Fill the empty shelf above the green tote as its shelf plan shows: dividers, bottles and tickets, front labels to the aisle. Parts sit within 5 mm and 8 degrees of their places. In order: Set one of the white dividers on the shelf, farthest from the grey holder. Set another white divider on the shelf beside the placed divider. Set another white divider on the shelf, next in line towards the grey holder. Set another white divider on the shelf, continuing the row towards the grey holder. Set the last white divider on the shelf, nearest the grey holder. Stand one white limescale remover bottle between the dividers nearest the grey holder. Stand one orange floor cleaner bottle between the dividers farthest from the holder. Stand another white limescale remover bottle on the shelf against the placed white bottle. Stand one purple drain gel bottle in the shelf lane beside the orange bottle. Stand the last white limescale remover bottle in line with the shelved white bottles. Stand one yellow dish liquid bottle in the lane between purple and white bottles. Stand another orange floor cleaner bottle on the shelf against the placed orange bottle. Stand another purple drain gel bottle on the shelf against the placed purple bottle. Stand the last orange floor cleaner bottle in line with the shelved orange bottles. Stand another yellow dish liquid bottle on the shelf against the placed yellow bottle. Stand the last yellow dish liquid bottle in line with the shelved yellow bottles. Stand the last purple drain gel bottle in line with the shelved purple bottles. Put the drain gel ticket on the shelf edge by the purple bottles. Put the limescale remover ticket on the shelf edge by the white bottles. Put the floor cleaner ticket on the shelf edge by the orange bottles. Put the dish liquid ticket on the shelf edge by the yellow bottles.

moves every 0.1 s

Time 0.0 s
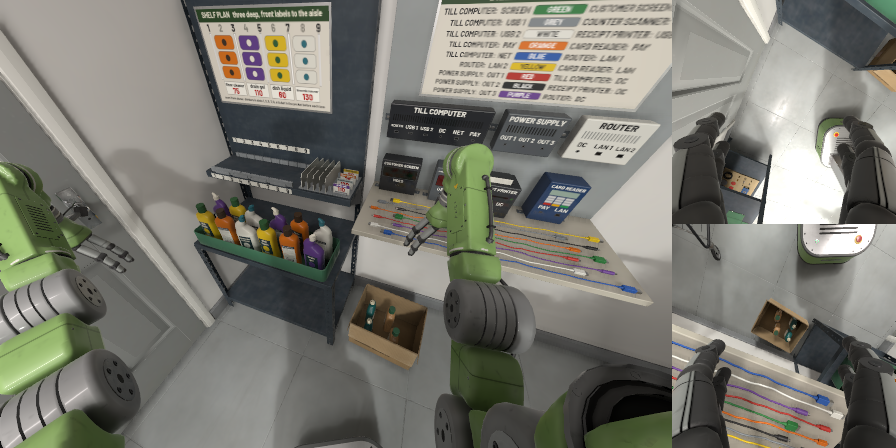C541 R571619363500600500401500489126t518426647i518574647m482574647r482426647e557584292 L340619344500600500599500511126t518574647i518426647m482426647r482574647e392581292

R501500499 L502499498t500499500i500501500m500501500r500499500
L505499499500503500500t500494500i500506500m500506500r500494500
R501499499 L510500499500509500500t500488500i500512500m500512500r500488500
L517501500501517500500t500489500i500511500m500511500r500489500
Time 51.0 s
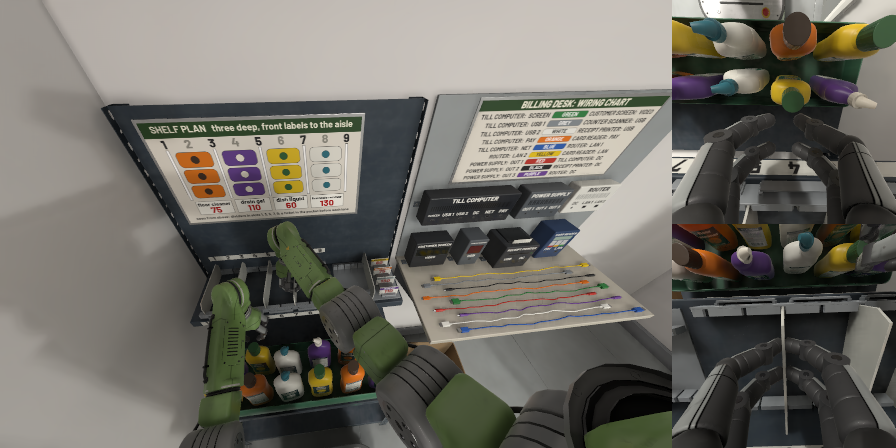C541 R462677369499600503400500490000t518494646i518506646m482507646r482494646e507609303 L429696334499600505401500489020t519518647i518482647m482483646r482518646e445644256

hold
Rt500511494i500483491m500483491r500516492
R502498499500500500500t500499500i500499500m500499500r500501500
Ri500501500m500501500r500499500
Rt500499500i500501500m500501500r500499500
Rt500499499i500502499m500501499r500499499
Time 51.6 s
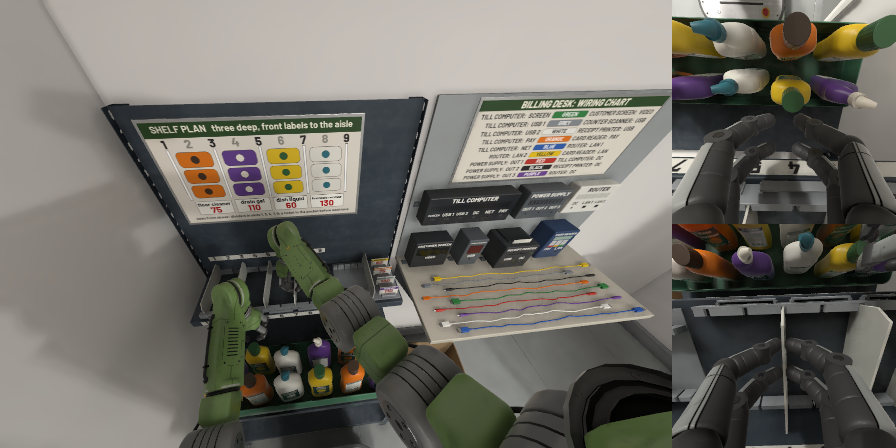C541 R462677369499600503400500490002t518491646i518509647m482509647r482491646e507609303 L429697334499600505401500489020t519518647i518482647m482483646r482518646e445644256

Rt500498499i500502499m500502499r500498499
Rt500491500i500510500m500510500r500491500
Rt500492501i500509500m500509500
Ri500506501
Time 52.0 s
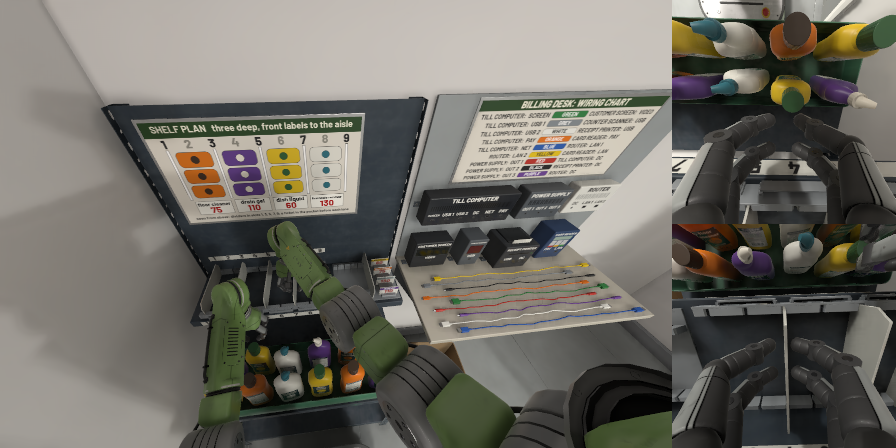C541 R462677369499600503400500490018t518483646i518517646m482517646r482484646e507609303 L429697334499600505401500489020t519518647i518482647m482483646r482518646e445644256

Rm500502500
hold
hold
hold
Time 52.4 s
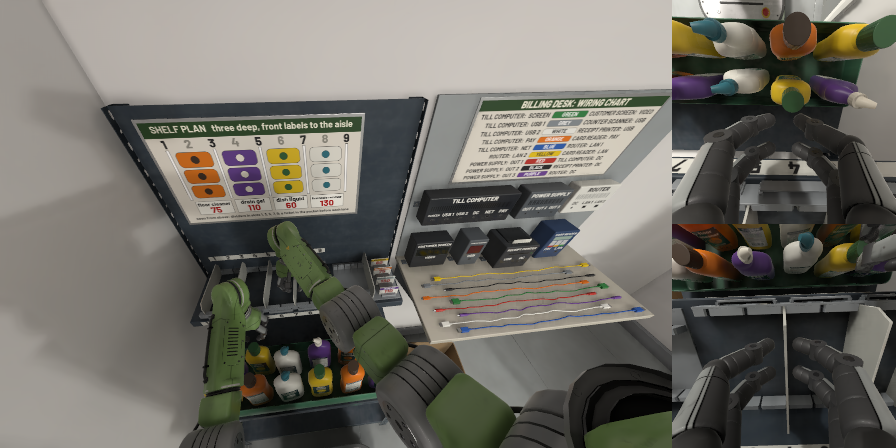C541 R462677369499600503400500490019t518482646i518518647m482518646r482482646e507609303 L429697334499600505401500489020t519518647i518482647m482483646r482518646e445644256

R501489498
R502479499
R505474499
R512475500
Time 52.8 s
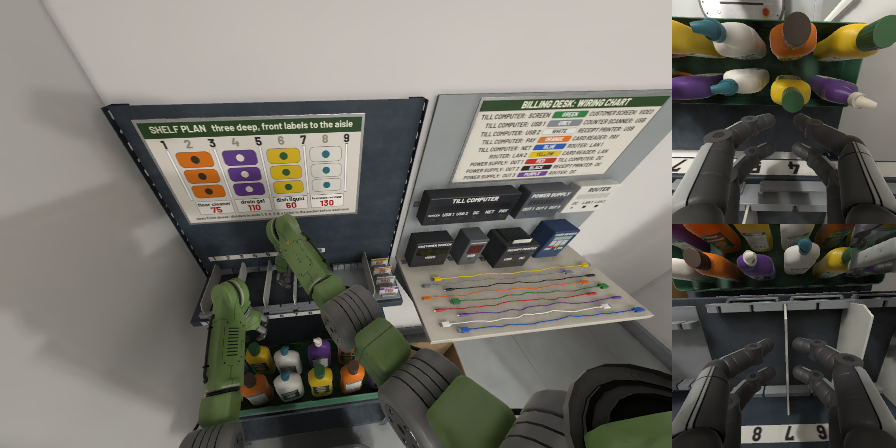C541 R463669369499600504400499490019t518482646i518518647m482518646r482482646e508608303 L430697334499600505401500489020t519518647i518482647m482483646r482518646e445644256

R527480501499500500500
R543486503
R556493504
R562497505
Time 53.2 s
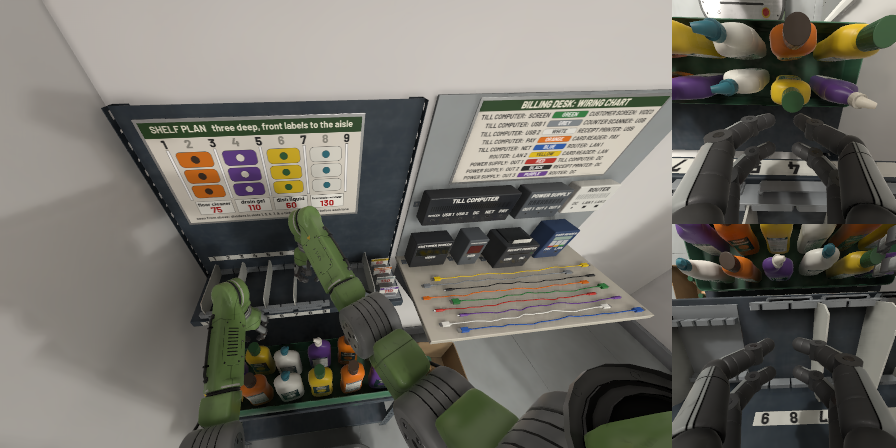C541 R481664371498600503401499490019t518482646i518518647m482518646r482482646e516610301 L430697334499600505401500489020t519518647i518482647m482483646r482518646e445644256

R565499505499500499500
R566500505
R565500505
R564501505499499499500
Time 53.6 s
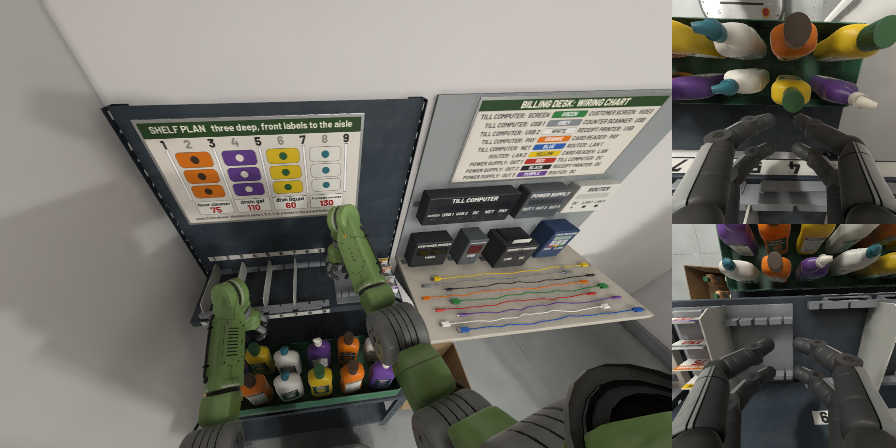C541 R507664373499600503401499490019t518482646i518518647m482518646r482482646e529614299 L429696334499600505401500489020t519518647i518482647m482483646r482518646e445644256

R563503505
R559505504499500499500
R547509503
R533512502
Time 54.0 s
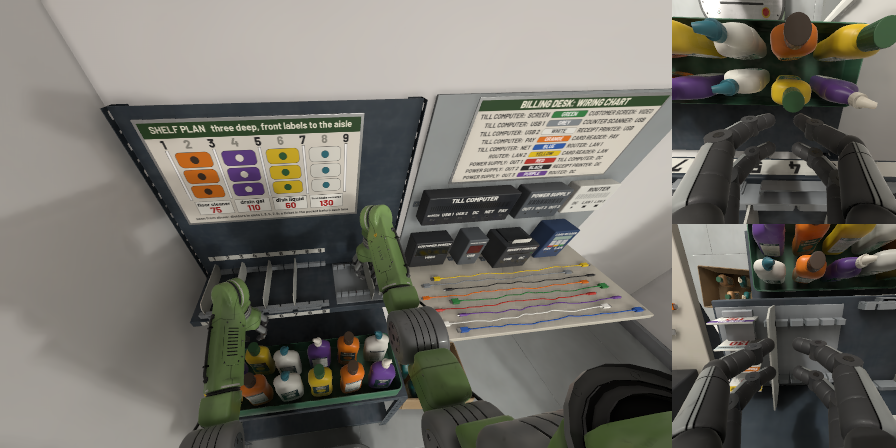C541 R528666375499600502401499489019t518482646i518518647m482518646r482482646e539616298 L429696334499600505401500489020t519518647i518482647m482483646r482518646e445644256

R518512500
R507508499500500499500
R501504499
hold
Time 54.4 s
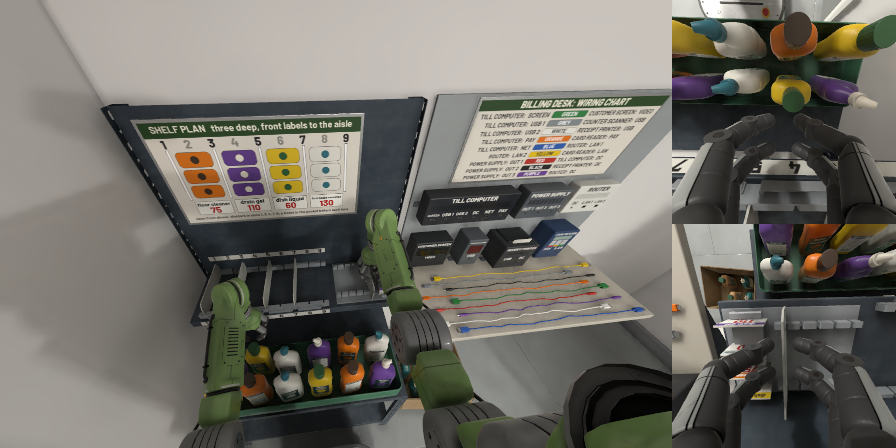C541 R533670375500600501401500489019t518482646i518518647m482518646r482482646e541618298 L429696334499600505401500489020t519518647i518482647m482483646r482518646e445644256

hold
hold
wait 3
R499499499
hold
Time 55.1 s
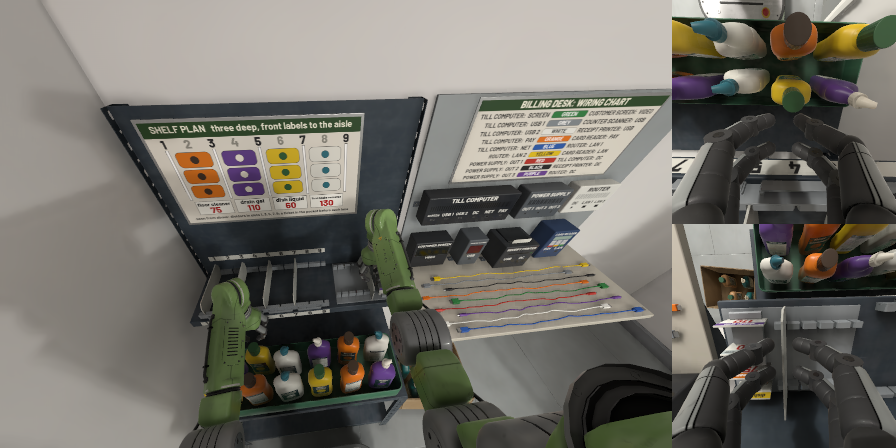C541 R532670375500600502401500489019t518482646i518518647m482518646r482482646e541618298 L429696334499600505401500489020t519518647i518482647m482483646r482518646e445644256

hold
hold
R501505499t500504500i500495500m500496500r500505500
R501511499
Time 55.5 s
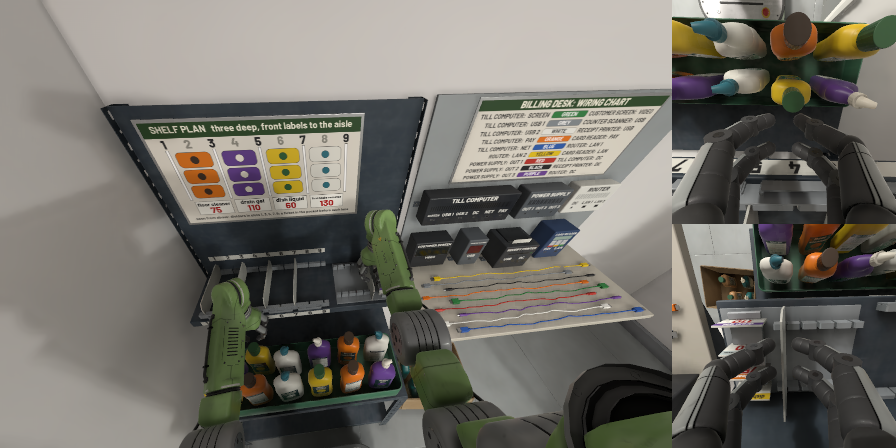C541 R532672376500600501401500489015t518484646i518515647m482516646r482484646e541618298 L429696334499600505401500489020t519518647i518482647m482483646r482518646e445644256

R501513499t500504500i500494500m500496500
R500510500t500504500i500494500m500496500r500505500
R499507499t500504500i500494500m500496500r500505500
R498503499t500504500i500494499m500496500r500505500
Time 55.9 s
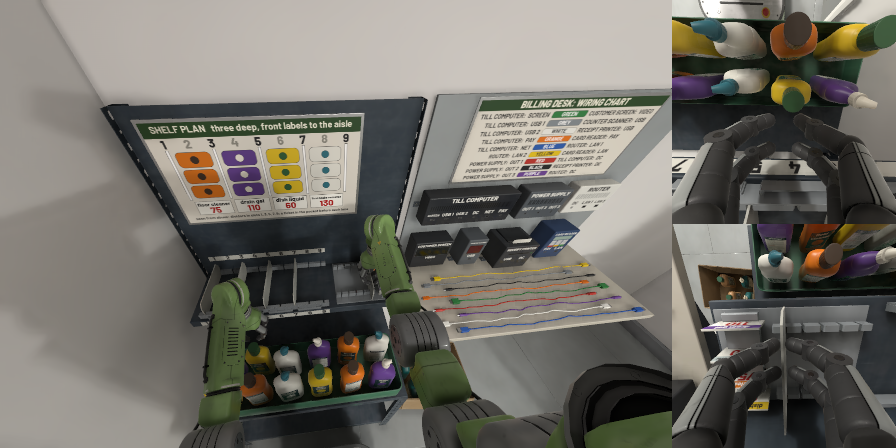C541 R532676376500600501401500489003t518490646i518509647m482511646r482490647e541620298 L429696334499600505401500489020t519518647i518482647m482483646r482518646e445644256

Rt500504500i500495499m500496500r500505500
Rt500504500i500499500m500496500r500501500
Rt500499500m500495500r500499500
R500498498t500501500i500498499m500499500r500502499
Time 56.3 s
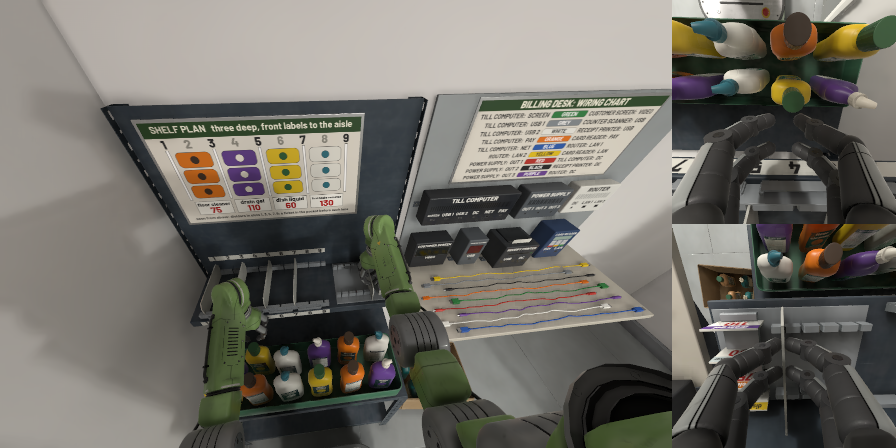C541 R532676376500600502401500489002t518491647i518508647m482508647r482491647e541620298 L429696334499600505401500489020t519518647i518482647m482483646r482518646e445644256

R500490498t500510495i500486493m500488494r500515493
R499481499t500519491i500475486m500478487r500527486
R496478497t500524486i500467479m500469480r500533479
R490480494t500522487
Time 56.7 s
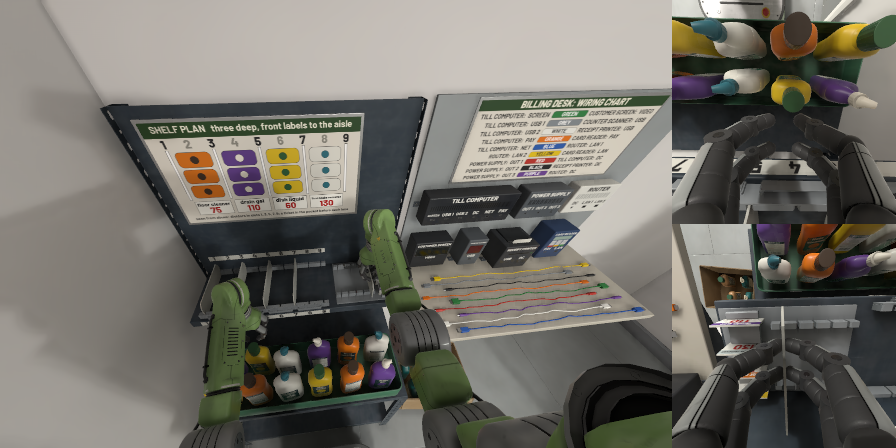C541 R531669375500600502401500489000t518494646i518506646m482507646r482494646e541618298 L429696334499600505401500489020t519518647i518482647m482483646r482518646e445644256

R476485490r500531480
R461490487
R448496488
R440498490
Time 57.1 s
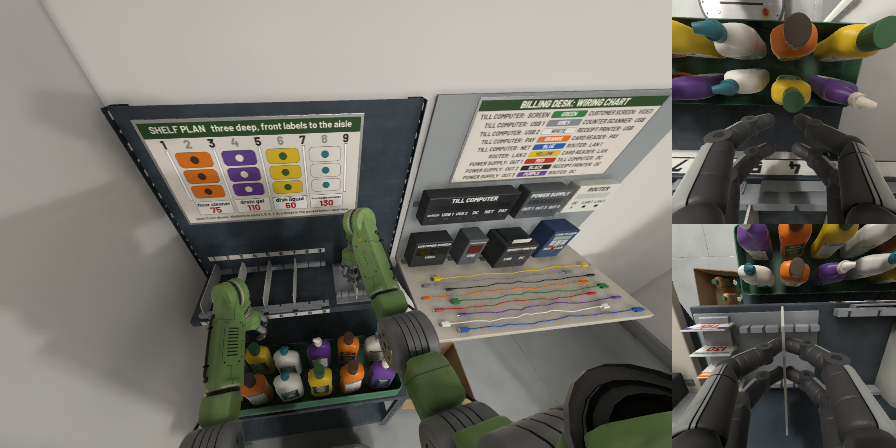C541 R513666371500600502401500489000t518494646i518506646m482507646r482494646e534617296 L429696335499600505401500489020t519518647i518482647m482483646r482518646e445644256

R438500493
R441501496
R453504500
R466506502
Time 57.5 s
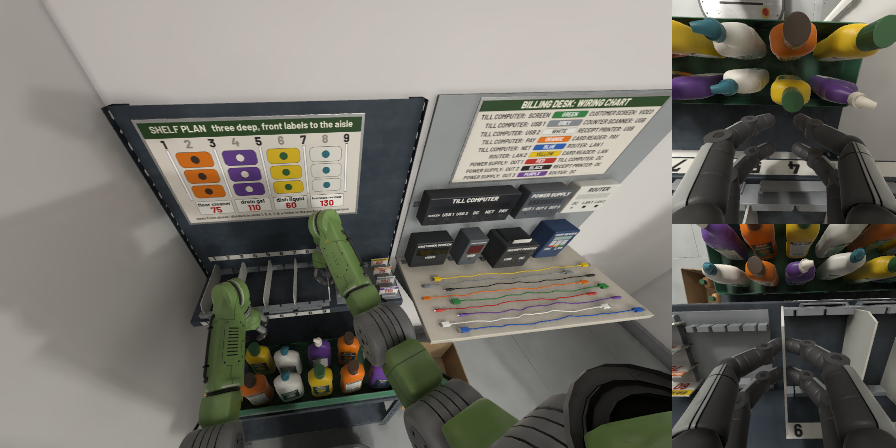C541 R491668370501600501401501489000t518494646i518506646m482507646r482494646e524615299 L430697334499600505401500489020t519518647i518482647m482483646r482518646e445644256

R482507502
R494505501
R500503499
hold
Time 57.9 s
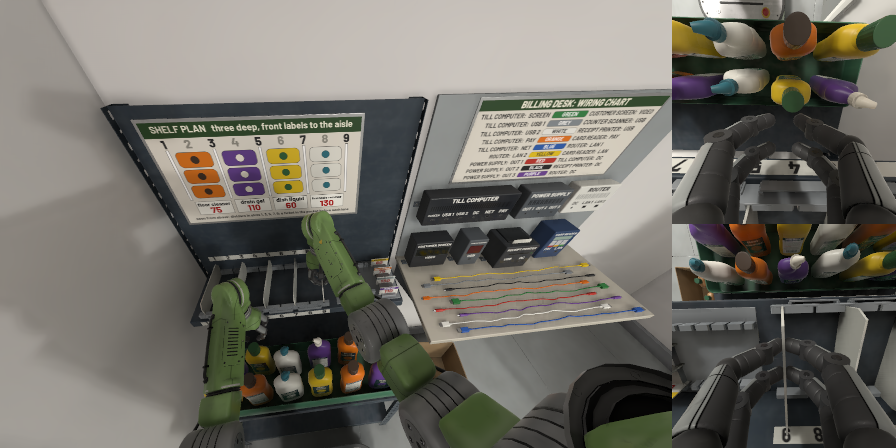C541 R487670371500600501401500489000t518494646i518506646m482507646r482494646e521615300 L429696334499600505401500489020t519518647i518482647m482483646r482518646e445644256

hold
hold
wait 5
R501499499
R501500499
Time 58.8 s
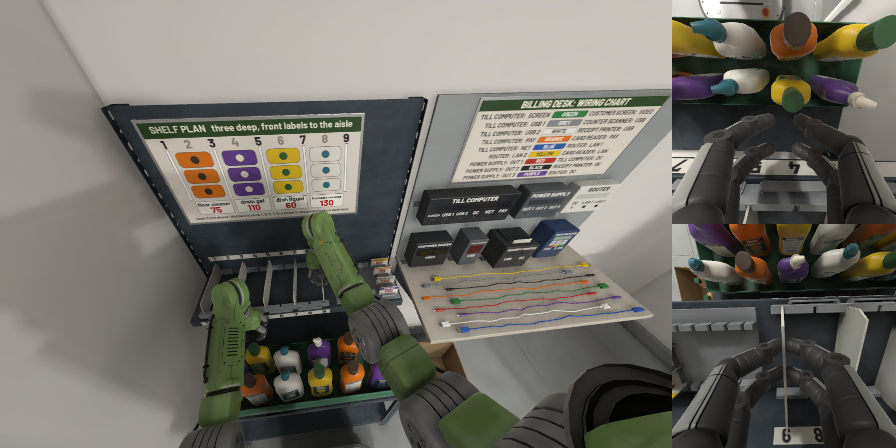C541 R487670371500600502401500489000t518494646i518506646m482507646r482494646e521615300 L429696334499600505401500489020t519518647i518482647m482483646r482518646e445644256

R501502501502500501500
R502505502503501502500
R502509501502501502500
R501512500
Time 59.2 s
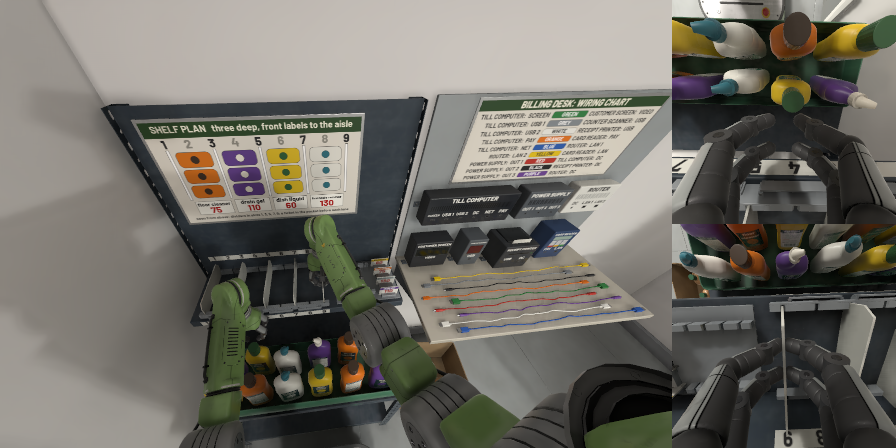C541 R487673372498600504401498490000t518494646i518506646m482507646r482494646e522618300 L429696334499600505401500489020t519518647i518482647m482483646r482518646e445644256

R501514499
R501513499499500500500m500469479r500530481
R501508499
hold
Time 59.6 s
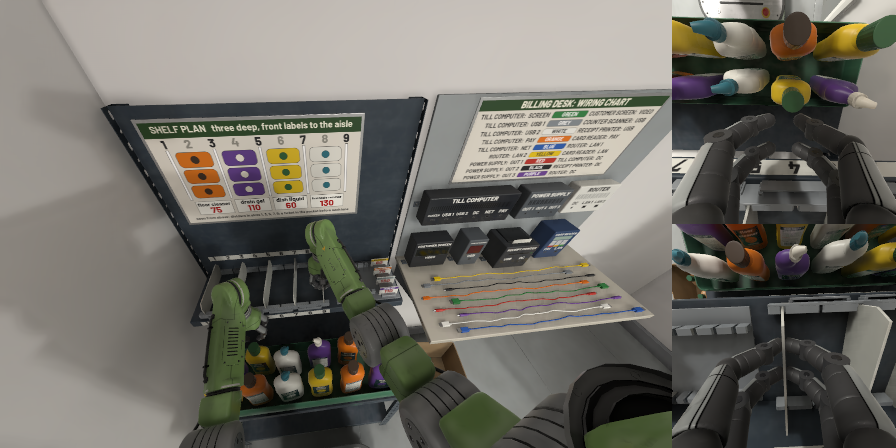C541 R487677372498600503400498490000t518494646i518506646m482507646r482494646e522619300 L429697334499600505401500489020t519518647i518482647m482483646r482518646e445644256

hold
Rt500516491i500475486m500476486r500524487
Rt500506497i500491496m500491496r500509496
R501499499t500499500i500501500m500501500r500499500
Rt500499500i500501500m500501500
Rt500499500i500501500m500501500r500499500
Rt500498500i500502500m500501500r500498500
Rt500494500i500506500m500505500r500494500
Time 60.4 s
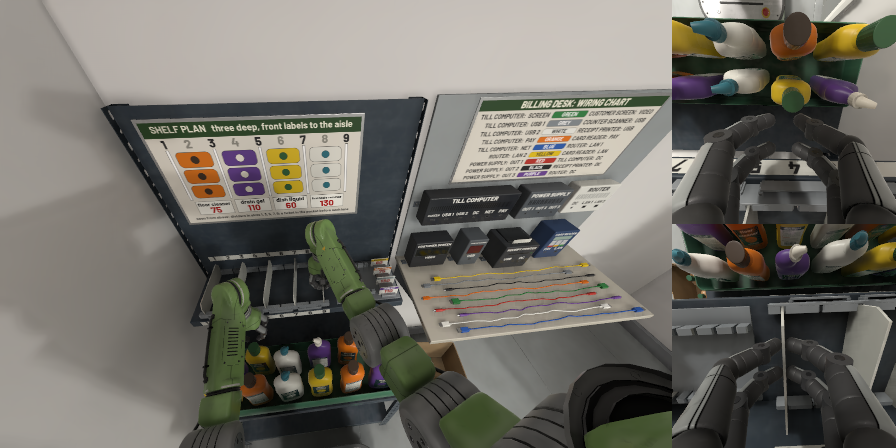C541 R487677372498600503400498490004t518490646i518510647m482510646r482491646e522619300 L429696334499600505401500489020t519518647i518482647m482483646r482518646e445644256

Rt500491500i500510500m500509500r500490500
Rt500493500i500508500r500492500
Ri500504500m500505500
hold
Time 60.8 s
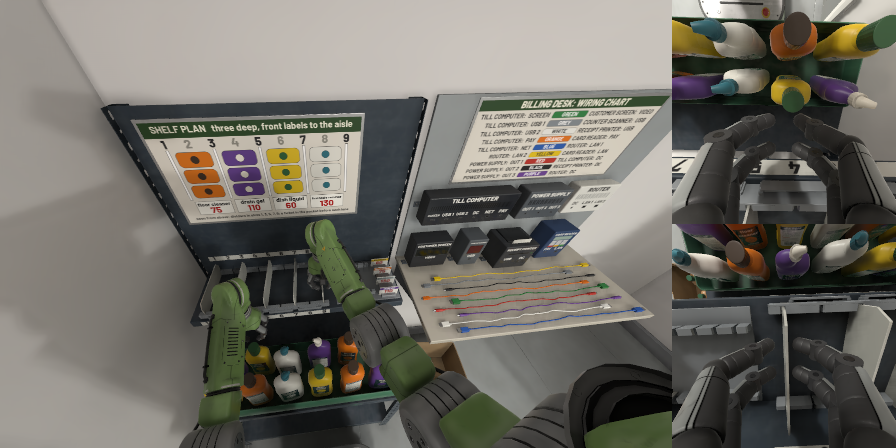C541 R487677372498600503400498490020t518482646i518518647m482518646r482482646e522619300 L429696334499600505401500489020t519518647i518482647m482483646r482518646e445644256

hold
hold
hold
hold
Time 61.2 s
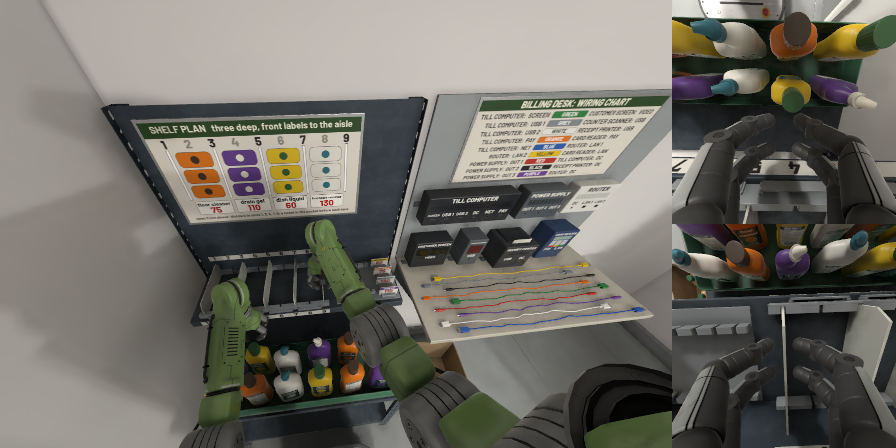C541 R487677372498600503400498490020t518482646i518518647m482518646r482482646e522619300 L429696334499600505401500489020t519518647i518482647m482483646r482518646e445644256

R501488498t500497500i500504500m500503500r500497500 L493492498t500503500i500497500m500497500r500503500
R500478498t500491500i500509500m500509500r500491500 L484483498501500501500t500508500i500492500m500491500r500509500
R498474495501499500500t500486500i500514500m500514500r500486500 L474471498502500502500t500508500i500491500m500491500
R495478488t500487500i500513500m500513500r500487500 L465463496503500503500
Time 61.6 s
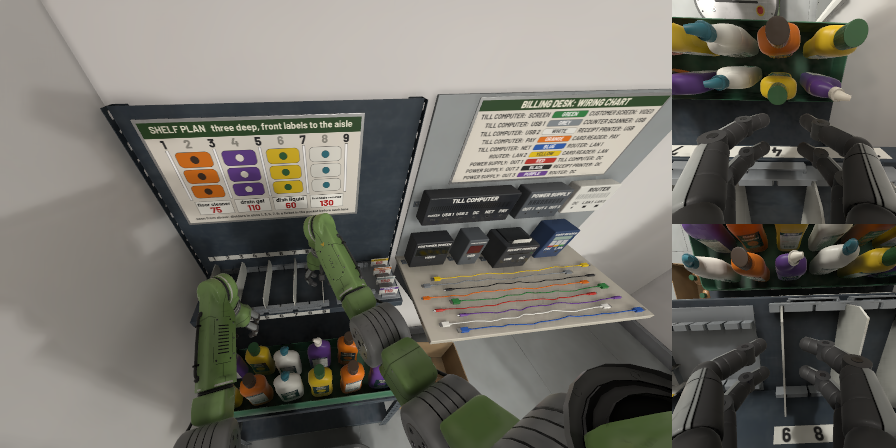C541 R487670371498600504401498490036t518473646i518526647m482526646r482474647e522617299 L423690334498600507401499489033t519525647i518476647m482476646r482524646e444642256

R488489475502497500500i500509500m500509500r500491500 L458457496503500503500i500497500
R481502462503496500500 L456454496503500503500
R476514451504495500500 L458456496503500503500
R474521446504496500500 L463461496503500503500
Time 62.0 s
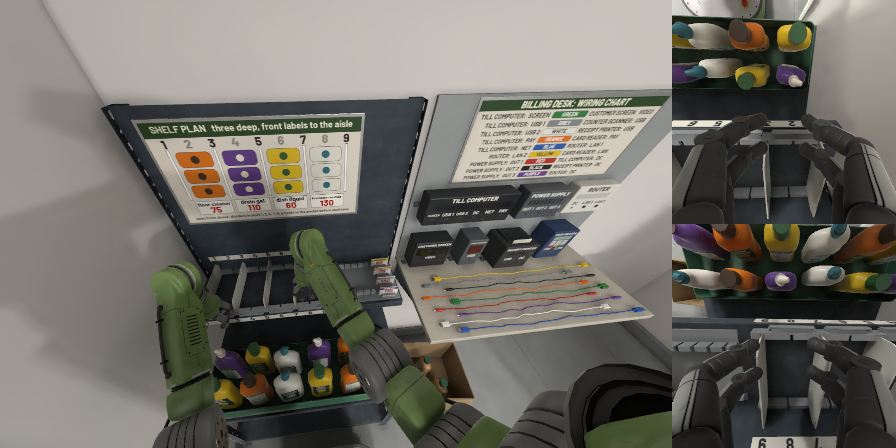C541 R478671354497600509401499484053t518466646i518534647m482534646r482466646e521624288 L403670333494599513401495489037t519527647i518473647m482473646r482527646e439637259

R474527444504496500500 L472471498503500503500
R475530445505496501500 L483480499
R477533446504496501500 L493490499
R477534447504497501500
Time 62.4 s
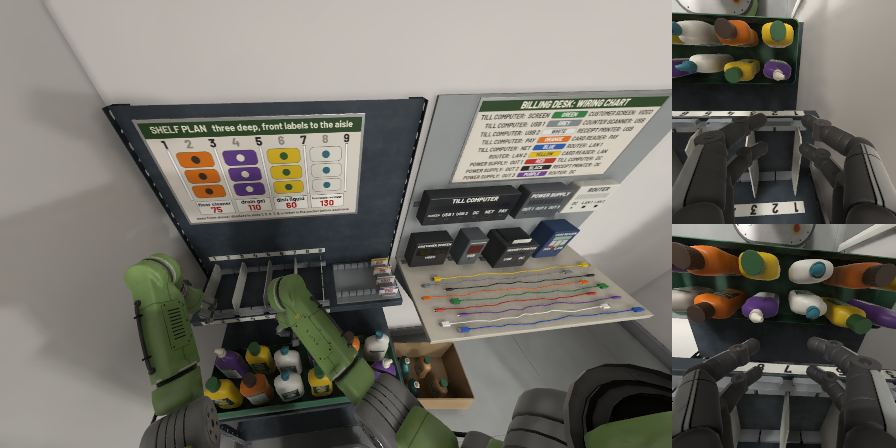C541 R467684332496599516402500478053t518466646i518534647m482534646r482466646e524635271 L397663333492599515401494489037t519527647i518473647m482473646r482527646e435633262

R478535449504497501500
R479536452504497501500
R484533462503498501500
R489528474502498501500
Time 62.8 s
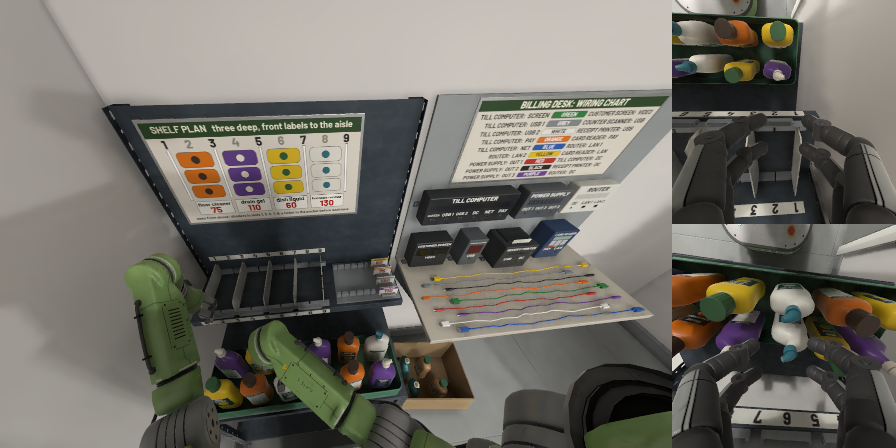C541 R459699315496598521403501475053t518466646i518534647m482534646r482466646e526642260 L397663333492599515401494489037t519527647i518473647m482473646r482527646e435633262

R495520487
R499512495
R501505499501500501500
hold
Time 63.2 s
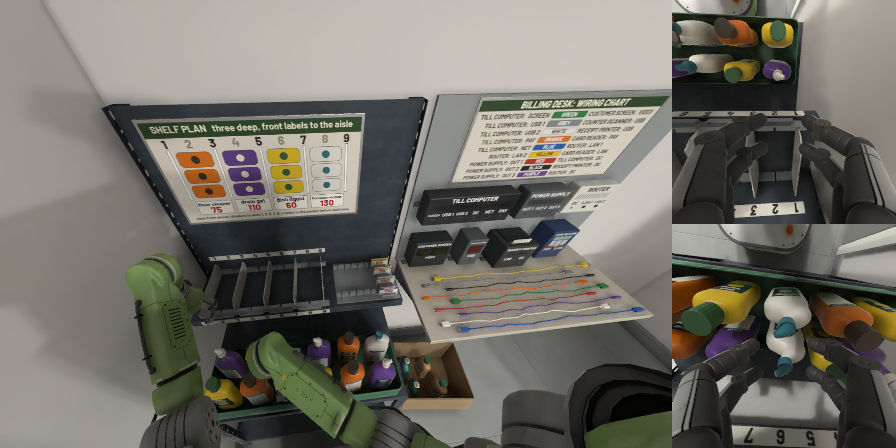C541 R458703312495597522403501474053t518466646i518534647m482534646r482466646e527643258 L397663333492599515401494489037t519527647i518473647m482473646r482527646e435633262

hold
hold
hold
hold
L502499500
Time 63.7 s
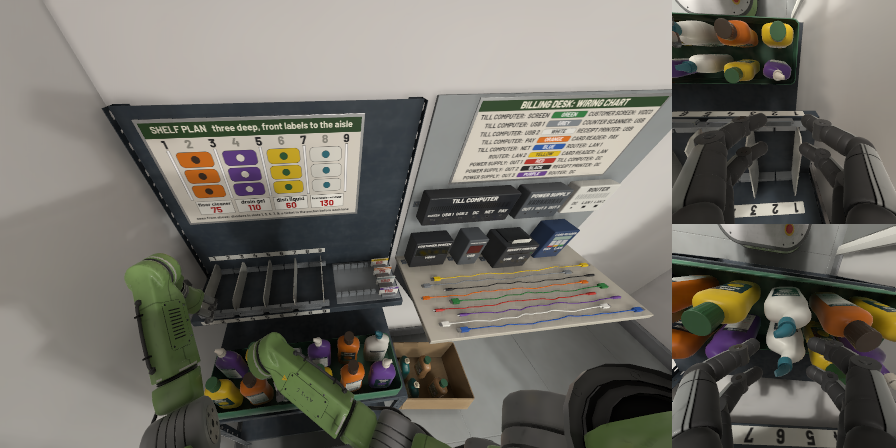C541 R458703313495597522403500474053t518466646i518534647m482534646r482466646e527643258 L397663333492599515401494489037t519527647i518473647m482473646r482527646e435633262

hold
hold
hold
R502508499t500505500i500495500m500495500r500505500
R502517500
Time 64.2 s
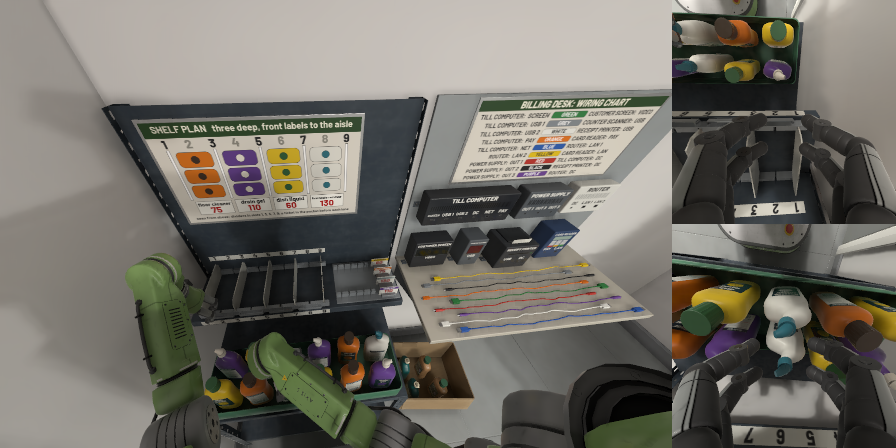C541 R458705313495597522403500474051t518467646i518533647m482534646r482466646e527643258 L397663333492599515401494489037t519527647i518473647m482473646r482527646e435633262

R501523500t500505500i500495500r500505500
R500522500t500505500i500495500m500495500r500505500
R499517498t500505500i500495500m500495500r500505500
R498511498500500501500t500505500i500495500r500505500
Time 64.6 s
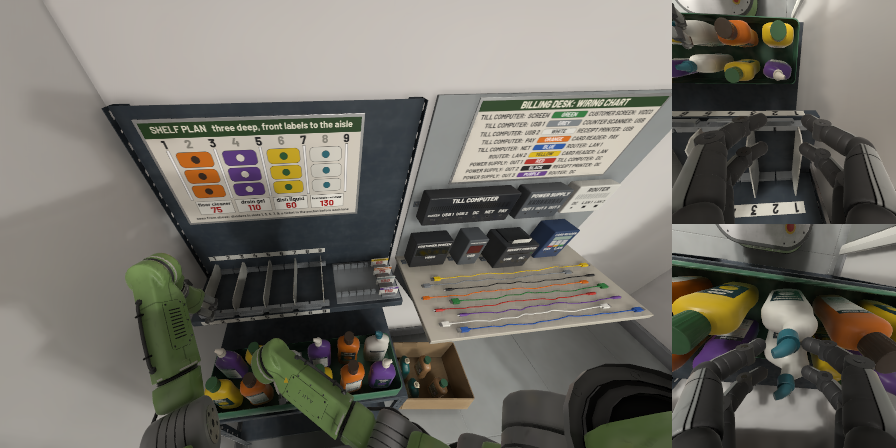C541 R458714313495597522403501474038t518474646i518527647m482527646r482473647e527645259 L397663333492599515401494489037t519527647i518473647m482473646r482527646e435633262

R498505498t500505500i500495500m500496500r500505500
Rt500504500i500495500m500496500r500505500
R500500499t500504500i500495500m500496500r500505500
Rt500504500i500495500m500496500r500505500
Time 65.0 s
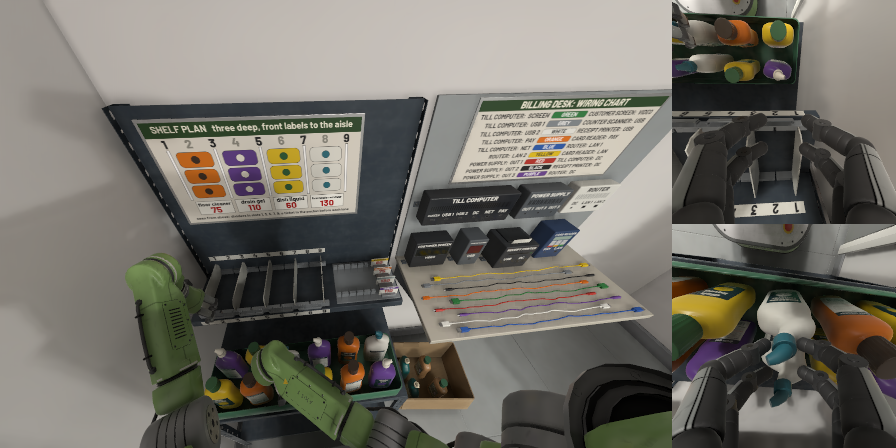C541 R457715312494597522403500474026t518479646i518521647m482523646r482479647e526645259 L397663333492599515401494489037t519527647i518473647m482473646r482527646e435633262

Rt500504500i500495500m500496500r500505500
Rt500499500i500499500m500496500r500505500
Rt500499500m500496500r500505500
Rm500496500r500505500
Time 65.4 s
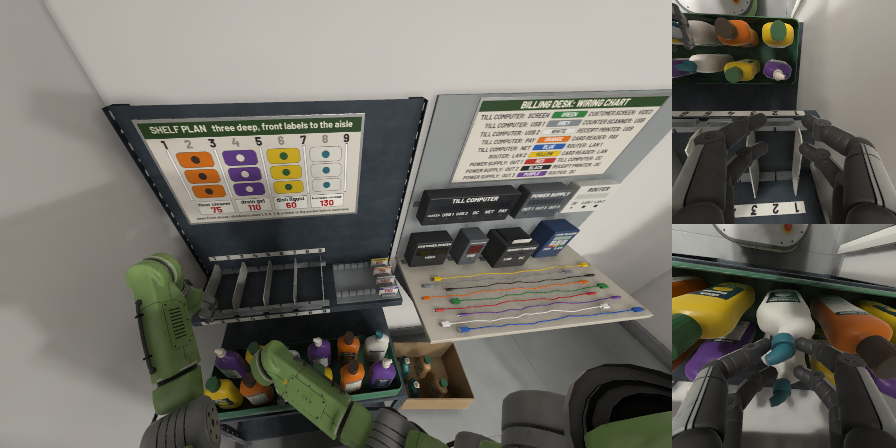C541 R457715312494597522403500474025t518479647i518520647m482518646r482485647e526645259 L397663333492599515401494489037t519527647i518473647m482473646r482527646e435633262

Rm500496500r500505500
Rm500496500r500505500
Rm500496500r500505500
Rm500496500r500505500
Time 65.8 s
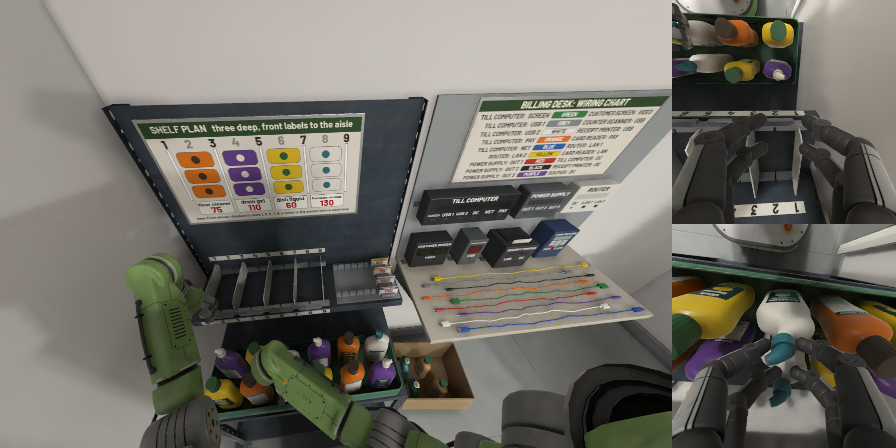C541 R457715312494597522403500474025t518479647i518520647m482514646r482490647e526645259 L397663333492599515401494489037t519527647i518473647m482473646r482527646e435633262

Rm500496500r500505500
Rm500496500r500504500
Rm500495500
Rm500495500
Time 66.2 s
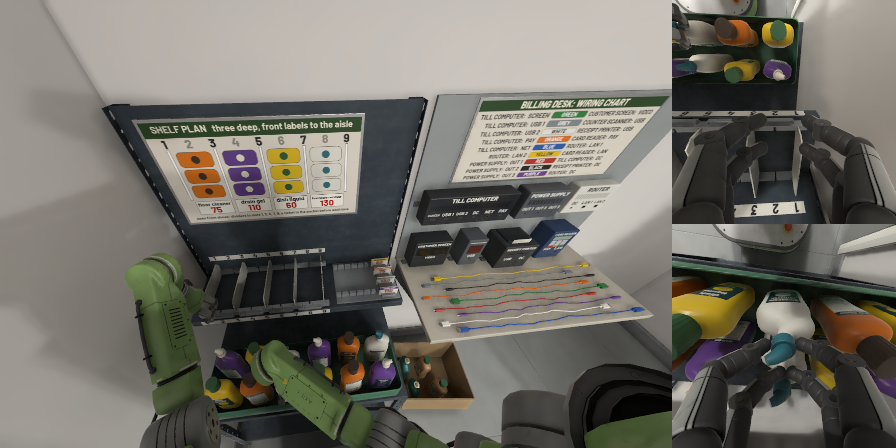C541 R457715312494597522403500474025t518479647i518520647m482509647r482495647e526645259 L397663333492599515401494489037t519527647i518473647m482473646r482527646e435633262

Rm500495500
Rt500509497i500487495m500489494r500513494
Rt500518493i500474489m500477487r500525486
Rt500521491i500470486m500473483r500530481
Ri500470485m500473483r500529481
Rt500518493i500474488m500476486r500526484
Rt500511496i500483494m500485492r500517491
R501498499t500510496i500484494m500486493r500516492
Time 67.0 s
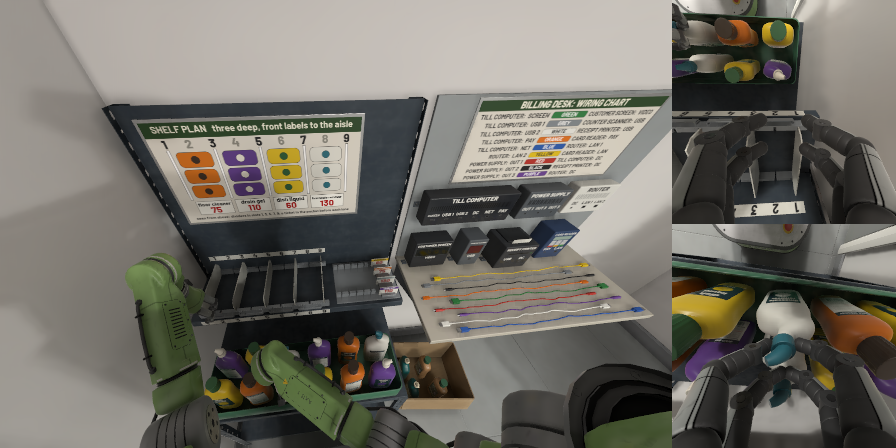C541 R457715312494597522403500474021t518481646i518518646m482507646r482496646e526645259 L397663333492599515401494489037t519527647i518473647m482473646r482527646e435633262

R501495499
R501488499
R501478500t500512496i500482493m500483492r500518491
R501465500t500515494i500479491m500480489r500521488
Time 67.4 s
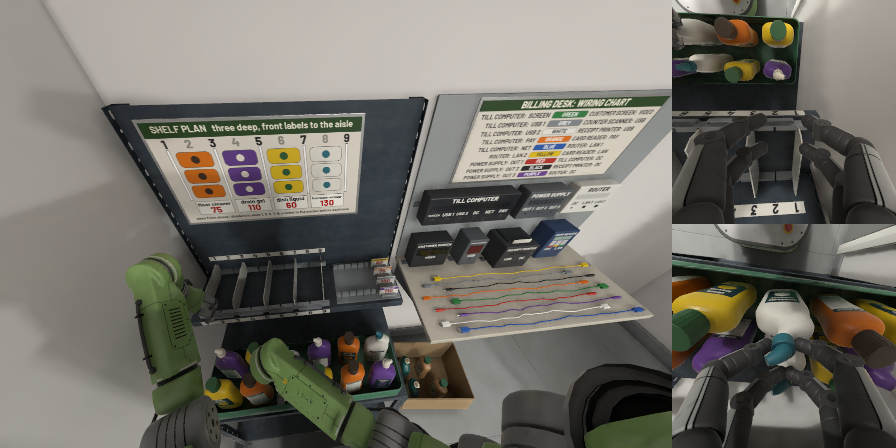C541 R457710312494597522403500474021t519481646i518518647m482507646r482496647e527644258 L397663333492599515401494489037t519527647i518473647m482473646r482527646e435633262

R501452500499501500500t500517493i500475489m500477487r500524486
R502442502t500519492i500472487m500474485r500527483
R504437504499501500500t500521490i500469484m500472482r500529480
R506434506498502499500t500524489i500467483m500469480r500532478
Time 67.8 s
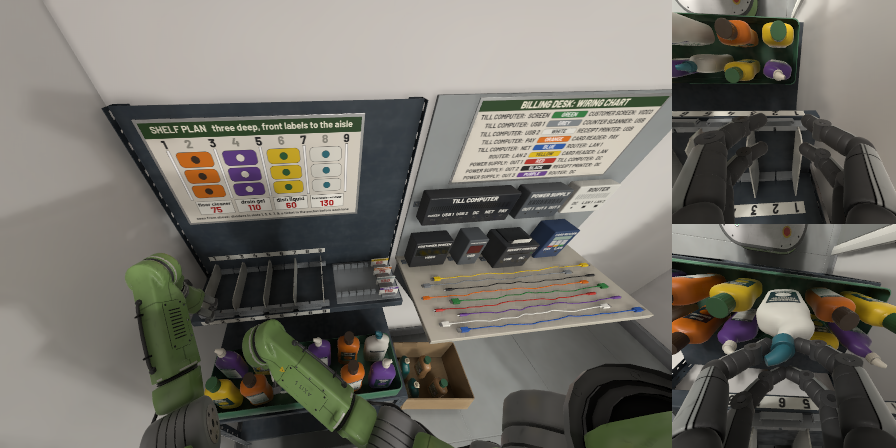C541 R458686314494598521403499476020t519482646i518517646m482507646r482497646e527641259 L397663333492599515401494489037t519527647i518473647m482473646r482527646e435633262

R507432509498502499500
R509433514498502499500
R510436518i500467482
R511438524499502499500
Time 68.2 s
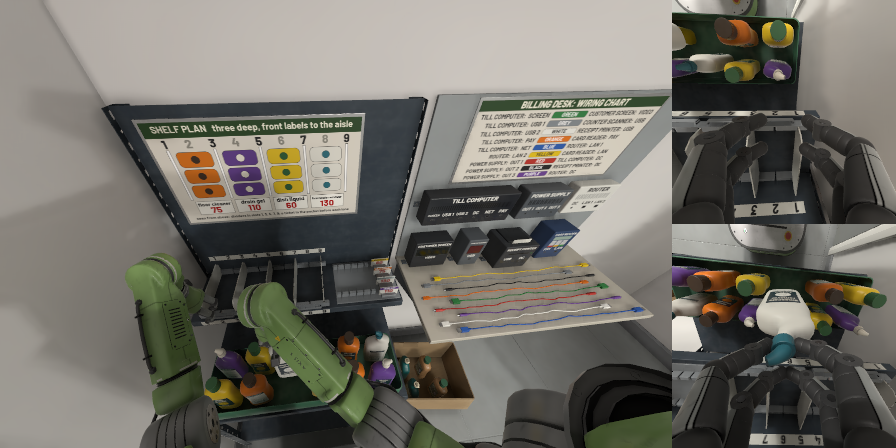C541 R462660320495598519403499478019t519482646i518517646m482507646r482497646e523631264 L397663333492599515401494489037t519527647i518473647m482473646r482527646e435633262

R511440529500502499500
R510442534500503499500
R510445538500503499500
R509448542500503499500
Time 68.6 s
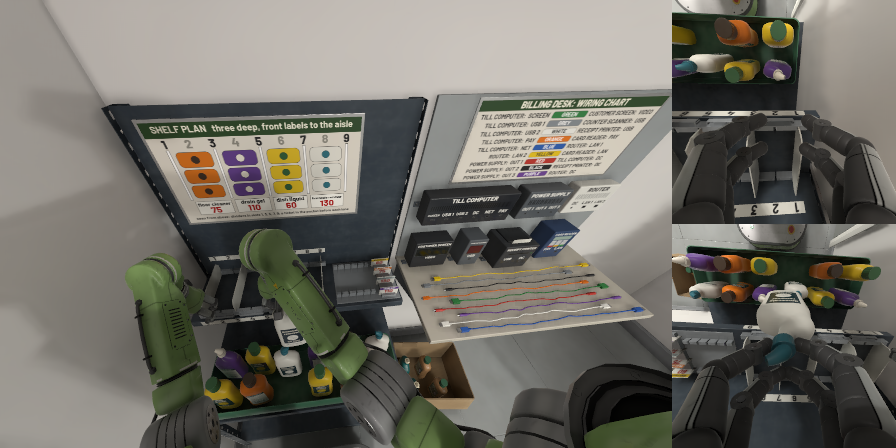C541 R466637335496598519402500482019t519482646i518517646m482507646r482497646e517615274 L397663333492599515401494489037t519527647i518473647m482473646r482527646e435633262

R509451545500503500500
R508457548501503500500
R508463552501502500500
R508473557501502500500
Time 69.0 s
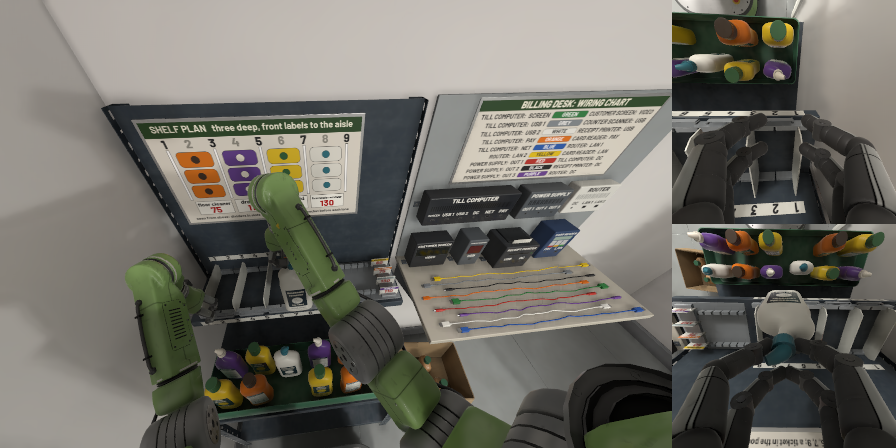C541 R469621357498598519401501485019t519482646i518517646m482507646r482497646e512599289 L397663333492599515401493489037t519527647i518473647m482473646r482527646e436633261

R507481561502502501500
R507491562502502501500
R506497561502502501500
R505501554
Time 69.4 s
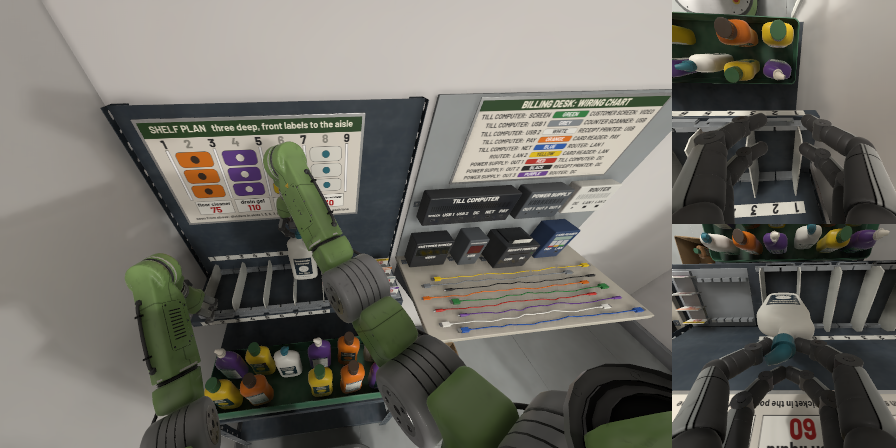C541 R471619383499598519401501489019t519482646i518517646m482507646r482497646e509589307 L397663333492599515401493489037t519527647i518473647m482473646r482527646e436633261

R504502545503501502500
R503502533
R503501522
R501499511e502478504 Le499501502
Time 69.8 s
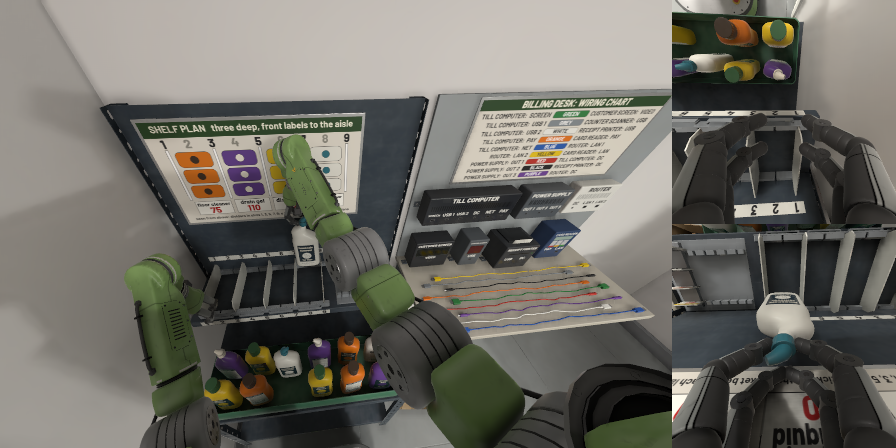C541 R472621396498598521401501489019t519482646i518517646m482507646r482497646e509581317 L397663332492599515401493489037t519527647i518473647m482473646r482527646e436633260

R501499503502500501500e501485501
Re501495500
R501498498
R500498498
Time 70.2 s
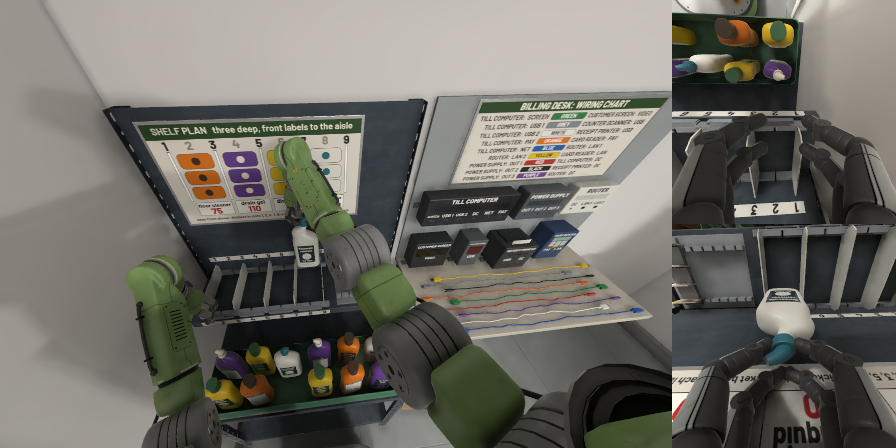C541 R472622397498597522401500489019t519482646i518517646m482507646r482497646e509579317 L397664333492599515401494489037t519527647i518473647m482473646r482527646e435634261

hold
hold
hold
R501506498501499500500
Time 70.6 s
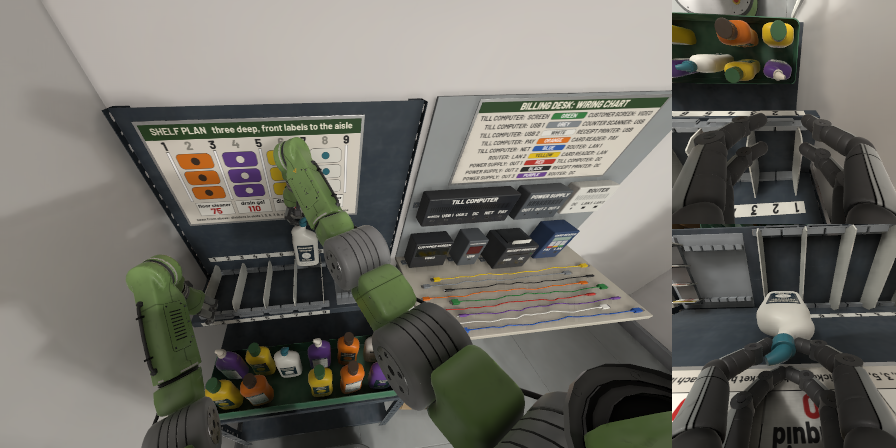C541 R471622397498597523401500489019t519482646i518517646m482506646r482497646e509579317 L397664333492599515401493489037t519527647i518473647m482473646r482527646e435634261

R501515498502499501500
R501523498503499501500t499523489i501467482
R501525498503499501500i501467482
R502525498503499501500i501467482
